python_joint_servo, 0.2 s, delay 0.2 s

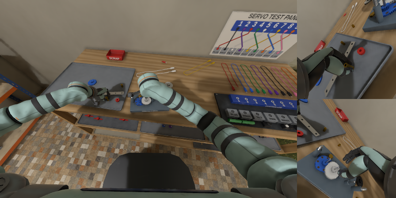R joints 53 12 -44 106 59 -130 105, 479 22 108, 0 0 -100, 100 6 0, 30, tips 13 18 104, 20 61 106, 5 61 106. L joints 39 71 -48 111 65 -55 49, 494 272 34, 0 0 -100, -93 36 0, 6, tips 13 -29 104, 20 -46 106, 5 -48 105. Torso joints 239. Base. Head 1 48. Camera 138 3 553, 57 1 -82, 1 -100 0
right.servo_j([0.930, 0.215, -0.772, 1.842, 1.024, -2.265, 1.827])
right.gripper.move(0.030)
right.move_thumb(0.013, 0.018, 0.104)
right.move_index(0.020, 0.061, 0.106)
right.move_middle(0.005, 0.061, 0.106)
left.servo_j([0.685, 1.231, -0.840, 1.932, 1.128, -0.960, 0.850])
left.gripper.move(0.006)
left.move_thumb(0.013, -0.029, 0.104)
left.move_index(0.020, -0.046, 0.106)
left.move_middle(0.005, -0.048, 0.105)
torso.move(0.239)
base.move(0.000, 0.000, 0.000)
head.move(0.013, 0.837)

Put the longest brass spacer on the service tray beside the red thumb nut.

right.servo_j([0.931, 0.214, -0.770, 1.842, 1.025, -2.266, 1.826])
right.move_middle(0.005, 0.061, 0.105)
left.servo_j([0.675, 1.220, -0.846, 1.913, 1.117, -0.940, 0.830])
left.gripper.move(0.000)
left.move_thumb(0.013, -0.036, 0.102)
left.move_index(0.019, -0.044, 0.105)
left.move_middle(0.005, -0.044, 0.103)
